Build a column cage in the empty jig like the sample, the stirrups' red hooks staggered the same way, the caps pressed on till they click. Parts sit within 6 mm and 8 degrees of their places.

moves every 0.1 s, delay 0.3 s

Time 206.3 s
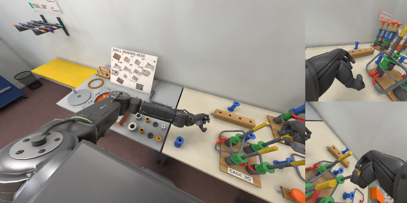C551 R614590283521598505538487591002t514529590i515550592m505537562r492534556l482533550e618552187 L577632313566562458443506418023t514486591i513436592m505464562r492467555l482468550e459590323

L525522485
L513513492
hold
hold
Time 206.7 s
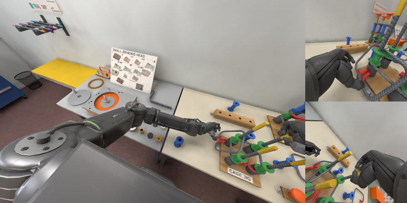C551 R614590283521598505538487591002t514529590i515550592m505537562r492534556l482533550e618552187 L592643305565563457440507420023t514486591i513436592m505464562r492467555l482468550e476597313

hold
hold
hold
hold
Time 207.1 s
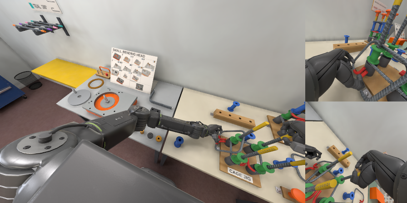C551 R614590284521598505538487591002t514529590i515550592m505537562r492534556l482533550e618552187 L595645304565563457440507420023t514486591i513436592m505464562r492467555l482468550e480600309

hold
L498499500
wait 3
L503503497
L507507494e512501493
L511510492
L512511491
L513511491
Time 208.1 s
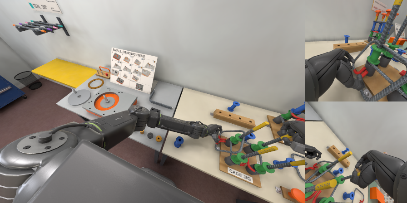C551 R614590284521598505538487591002t514529590i515550592m505537562r492534556l482533550e618552187 L595645304565563457440507420023t514486591i513436592m505464562r492467555l482468550e480600309

L511511492
L507507494
L503503496
hold
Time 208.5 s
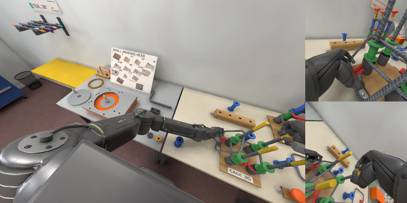C551 R614590283521598505538487591002t514529590i515550592m505537562r492534556l482533550e618552187 L599649301565563457440507420023t514486591i513436592m505464562r492467555l482468550e485601305

hold
hold
Rt500494500i499506500 Lt500495500i501506500
Rt500489501i499511500 Lt501489500i502511500
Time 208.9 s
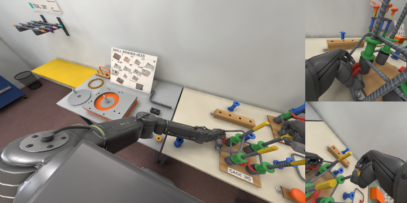C551 R613590284521598505538487591002t514529590i515550592m505537562r492534556l482533550e618552187 L601651300565563457440507420023t514486591i513436592m505464562r492467555l482468550e488601302

Rt499486501i498513500 Lt501489500i502512500
Rt499490501i499509500 Li501508500
Rt499495500 Lt500501500i500501500
Rt500499499 Lt500494496i502511494m500500499r500500499l500499499
Rt500500499 Lt501481489i504521485m500500497r500500498l500500498
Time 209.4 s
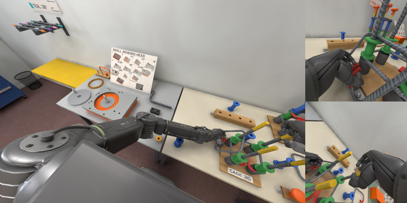C551 R614590284521598505538487591016t514520591i514559592m505537562r492534556l482533550e618552187 L601651300565563457440507420011t514478591i515444592m505464562r492467555l482468550e488601302

Lt503473483i506526478r500500497
Lt503474485i505524481m500500497l501500498
Lt504472483i506527479m500500497r500500498l501500498
R498495499 L497498501t504473484r500500498
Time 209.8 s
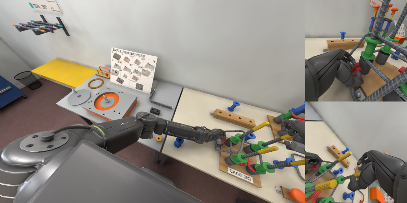C551 R614590284521598505538487591022t513515591i513564592m505537562r492534556l482533550e618552187 L601651300565563457440507420010t514478590i516447591m505464561r492467554l482467549e488601302

R499489499 L496496505m500500497r500500498l500500498
R501481498500500501500 L494493509501500500500r500500498l500500498
R503476497500500502500 L492490511502500502500
R509476494499500504500 L491487512503499504500i507529477m500500498r500500498l500499498
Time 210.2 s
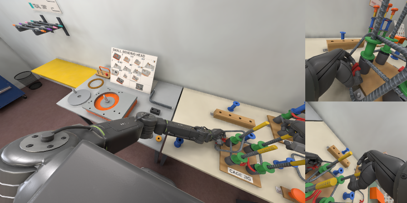C551 R613590284521598505538487591022t513515590i513564592m505537562r492534556l482533550e618552187 L601651300565563457440507420008t514475589i515446591m505463558r492467552l483467547e488602302

R515479490499500506500 L490486511505499507500
R523483485498500509500 L491484510508499511500e500480518
R528486481498500511500 L491483508510499514500m500499498r499499499l500499499e503479516
R530487480498500511500 L493480506510499514500e504482512
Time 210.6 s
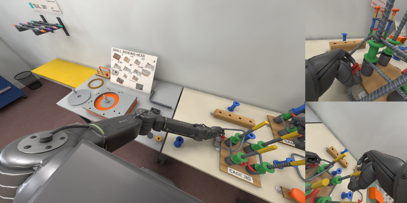C551 R615583283519598505539488591022t513515590i513564592m505537562r492534556l482533550e618552187 L599649303564565459440508420007t513475590i515446591m505463555r492467550l483467545e486599306

R528490481498500511500 L496477504508499512500e505485508
R524491484499500509500 L500474502506500508500e506488505
R518493488499500507500 L503474500503500504500t506474483r500499499l500499499e507489503
R512495491499500505500 L504477499
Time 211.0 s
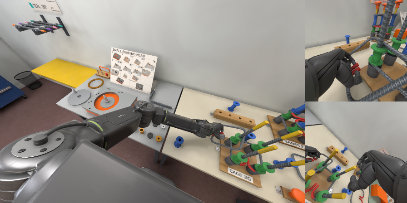C551 R623578277507600503539494592022t513515590i513564592m505537562r492534556l482533550e615554182 L596644307555577467441508420008t513475590i515446591m505463553r492466548l482466543e486593312

L503485499
hold
hold
hold
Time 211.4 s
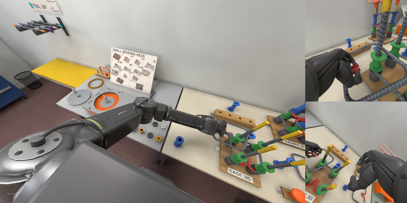C551 R630576273498600502540499592022t513515590i513564592m505537562r492534556l482533550e614555180 L597637307549582471440508420008t514475590i515446591m505462553r492465547l482465543e487589313

hold
hold
hold
R497499500
hold
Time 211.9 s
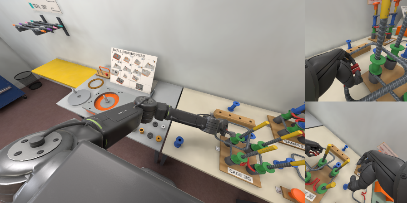C551 R631576272497600501540500592022t513515590i513564592m505537562r492534556l482533550e614555179 L598635307549582471440508420008t514475590i515446591m505462553r492465547l482465542e488588313

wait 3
L498488499
L498476499
R498498499 L499464500
L499457500e502478512
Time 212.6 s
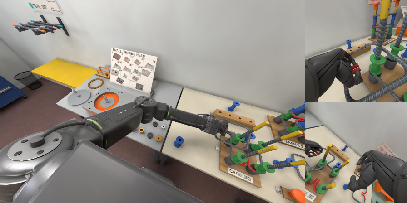C551 R631576273497600501540500592022t513515590i513564592m505537562r492534556l482533550e614555180 L598635307549582471440508420008t514475590i515446591m505462553r492465547l482465542e488588313

L499449499e503473513
R498499499 L499442499e503468514
L500437499e504467512
L500435499e505464511
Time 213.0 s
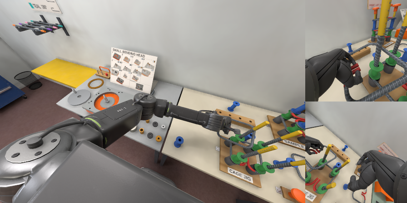C551 R630576272497600501540500592022t513515590i513564592m505537562r492534556l482533550e614555180 L598626307549582471441508420008t514475590i515446591m505462553r492465547l482465542e488585316

L499435498e506455511
L497438499e505453510
L489450503500499501500e496460511
L478463508501498503500
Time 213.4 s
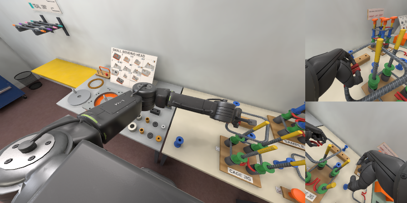C551 R630576272497600501540500592022t513515590i513564592m505537562r492534556l482533550e614555179 L598607307549582471441508420008t514475590i515446591m505462553r492465547l482465542e488574320

L463482515502497505500
L451497520503496507500
L449518520503495508500e466500515
L453534518504494509500
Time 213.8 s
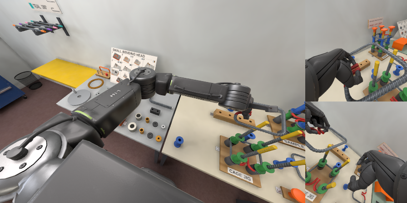C551 R630576272496600501540500592022t513515590i513564592m505537562r492534556l482533550e614555180 L596589308549583472441507419008t514475590i515446591m505462553r492465547l482465542e487560324

L463550513504494510500
L472560509504494510500
L478565506503494509500e494527497
L480567505503494509500e498527495
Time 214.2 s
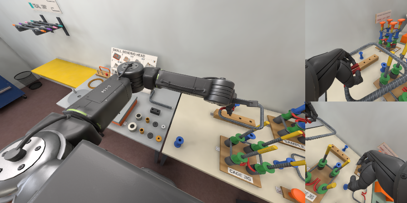C551 R630576272497600501540500592022t513515590i513564592m505537562r492534556l482533550e614555179 L581592314543587478445506417008t515475590i515446591m505462553r492465547l482465542e477559329

L479566505504494509500e500528493
L479566505504495509500e500530491
L480565505504495509500e500533489
L481565505504495508500e501534487
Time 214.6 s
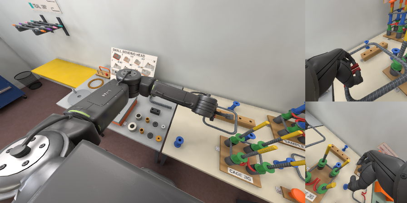C551 R631576272496600501540500592022t513515590i513564592m505537562r492534556l482533550e614555179 L572613318535593484451503413008t515475590i515446591m505462553r492465547l482465542e473568329

L482563505503495508500e502532486
L483558504503495507500e503528486
L487550503502496505500e504523487
L491541501e505519488
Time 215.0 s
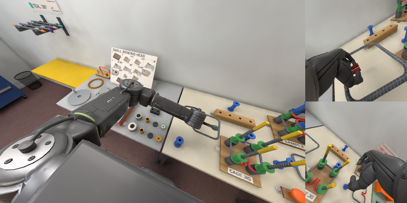C551 R631576272497600501540500592022t513515590i513564592m505537562r492534556l482533550e614555179 L566636320525596490456503410008t515475590i515446591m505462553r492465547l482465542e473578326

L495531500501499501500
L497524500
L498514499
hold
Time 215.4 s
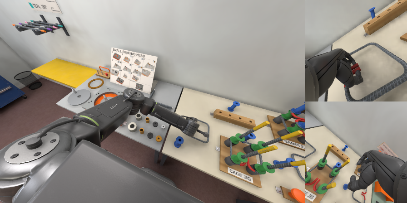C551 R631576272497600501540500592022t513515590i513564592m505537562r492534556l482533550e614555179 L562654322519598494460502409008t515475590i515446591m505462553r492465547l482465542e474587322

hold
hold
L499501500t502480488i506524484r500499500
Lt501492497i502510496
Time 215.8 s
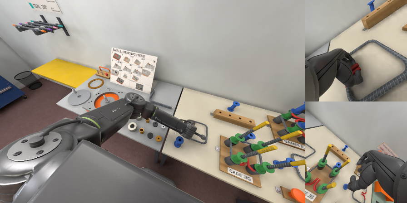C551 R631576272497600501540500592022t513515590i513564592m505537562r492534556l482533550e614555179 L561661322519598495460503408008t515475590i515446591m505462553r492465547l482465542e475590319

Lt500501500i500500501r500501500
Lt500501500i500499500r500501500
Lt500502500i500499500
Lt500503500i500499500
Lt499506500i499495500m500500501r500500501l500501501
Lt498509502i499492500m500501505r500500503l500501503
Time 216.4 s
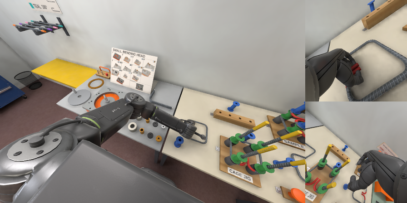C551 R631576273497600501540500592022t513515590i513564592m505537562r492534556l482533550e614555180 L561661322519598495460503408010t515476590i515444592m505462553r492465547l482465542e475590320

Lt498509501i499492500m500500505r500499505
Lt498508501i499493500m500500505r500501505l501501505
R498497499 L498500499t498507501i500498500m500500505l500500503
R493485498 L498493499t499503501i500501500m500501505r500501504l501501504
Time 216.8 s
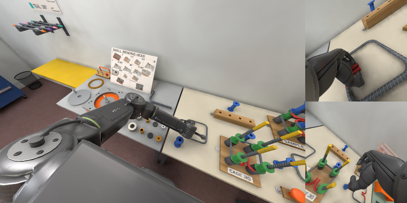C551 R631576273497600501540500592022t513515590i513564592m505537562r492534556l482533550e614555180 L561661322519598495460503408017t515481590i514439591m505463555r492466549l482466544e475590320

R488473497 L499486499t499494499i501510497m500500502r500500502l500501502
R484466497 L498481500t501480494i503520491m500500498r500499499l500501500
R483467497 L497481500t504469487i506527484m500500497r500500497l500500498
R484469497e502484503 L496482500t501505501i499493503m500500501r500500501l500500501e498496504
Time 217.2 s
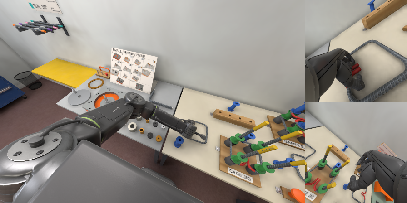C551 R630574272497600501540500592022t513515590i513564592m505537562r492534556l482533550e614555180 L561660322518598494460502408024t513486590i514436591m505464562r492466554l482466549e474590320

R484471497e500478500 L496483500500500499500t499515505m500500502r500500502e497490507
R479473497e498474498 L493481501499500498500r500500502l500500501e499492506
R471475498e498474498 L486478503498500496500m500500502r500500501l500500501e484487512
R464485500e496475497 L478474505498499495500m500500501
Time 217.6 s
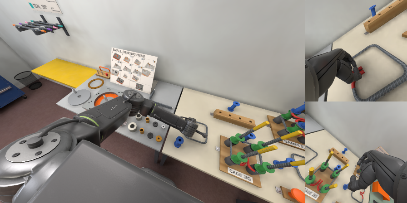C551 R625563271497600502540500592022t513515590i513564592m505537562r492534556l482533550e615553181 L561654322519598495460502408001t515471587i516450586m505463560r492466553l482467549e473588321

R461502504501499501500e495479496 L470471508497499493500t500501500
R461522509e497487498 L466471509496499492500
R462539514e502498504 L465471511496499492500
R463551518e507506513 L465472511496499492500
